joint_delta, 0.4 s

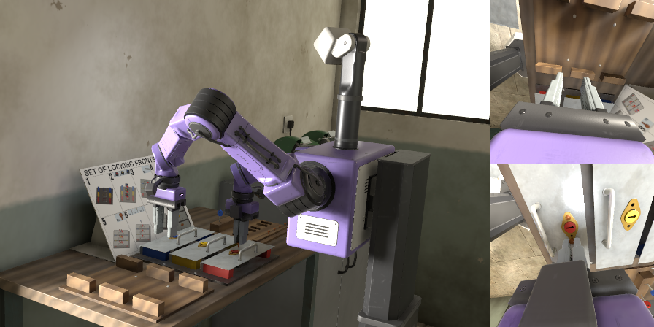R joints 80 36 91 120 -65 -109 30, 385 -65 70, 0 0 -100, 100 -3 0, 8. L joints 149 41 27 116 -36 -72 -30, 450 240 158, 0 0 -100, 100 -5 0, 36. Torso joints 743. Base. Camera -502 1572 667, 47 -86 -19, -87 -48 6

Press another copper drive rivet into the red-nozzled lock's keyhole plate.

R496499498498493504497492 B500500500
